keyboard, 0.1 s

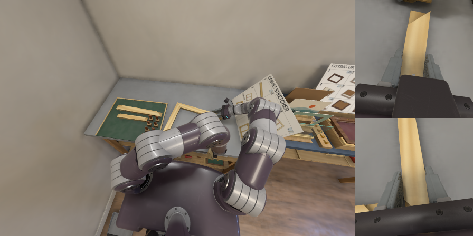R 264 712 515, -72 64 27, 35 0 94, 40. L 253 710 351, 24 70 67, 94 1 -35, 40. Base. Camera 735, 0 83 56, 100 0 0

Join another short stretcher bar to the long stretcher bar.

R> x10 L> d1 f1 w2 x10
